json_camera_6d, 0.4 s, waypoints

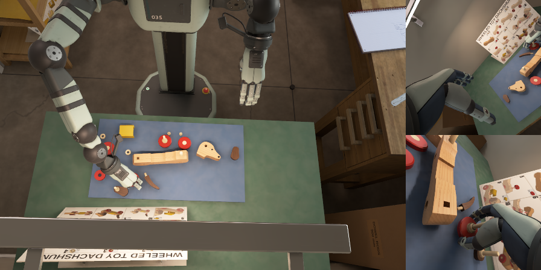R -253 158 1030, -7 33 94, 79 60 -15, 44, tips 13 11 105, 20 67 105, 5 68 105, -9 35 48. L 106 -132 762, -6 32 95, 1 -95 32, 81, tips 13 10 103, 18 -89 104, 3 -89 105, -11 -90 102. Base. Camera 1065, 6 -32 -95
{"right": {"position": [-0.253, 0.158, 1.030], "rotation": [0.615, -0.731, 0.297, 0.786, 0.600, -0.149], "gripper": 0.044, "thumb": [0.013, 0.011, 0.105], "index": [0.020, 0.067, 0.105], "middle": [0.005, 0.068, 0.105], "ring": [-0.009, 0.035, 0.048]}, "left": {"position": [0.106, -0.132, 0.762], "rotation": [-0.998, -0.027, -0.057, 0.008, -0.947, 0.321], "gripper": 0.081, "thumb": [0.013, 0.010, 0.103], "index": [0.018, -0.089, 0.104], "middle": [0.003, -0.089, 0.105], "ring": [-0.011, -0.090, 0.102]}, "base": [0.000, 0.000, 0.000]}

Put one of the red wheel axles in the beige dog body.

{"right": {"position": [-0.253, 0.160, 1.036], "rotation": [0.619, -0.728, 0.293, 0.782, 0.606, -0.147], "gripper": 0.029, "thumb": [0.013, 0.017, 0.104], "index": [0.020, 0.064, 0.105], "middle": [0.005, 0.065, 0.105], "ring": [-0.009, 0.036, 0.047]}, "left": {"position": [0.106, -0.132, 0.762], "rotation": [-0.998, -0.027, -0.056, 0.007, -0.947, 0.321], "gripper": 0.081, "thumb": [0.013, 0.010, 0.103], "index": [0.018, -0.089, 0.104], "middle": [0.003, -0.089, 0.105], "ring": [-0.011, -0.090, 0.102]}, "base": [0.000, 0.000, 0.000]}
